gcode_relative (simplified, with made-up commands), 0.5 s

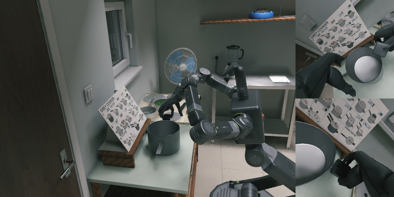R 555 71 157, 0 0 -100, 99 17 0, 47, tips 14 17 124, 23 78 125, 6 78 125, -10 43 56, -22 42 51. L 461 259 273, 0 0 -100, -98 -17 0, 96, tips 15 12 123, 21 -106 124, 4 -106 125, -13 -107 122, -28 -104 102. Base. Camera 74 1487 911, 37 -85 -38, -93 -37 -7

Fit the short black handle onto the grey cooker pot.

T1 G91 G1 X-0.3 Y-1.4 Z-0.8 A0.0 B0.0 C0.0 S32.1
T2 G91 G1 X-1.5 Y-0.6 Z0.9
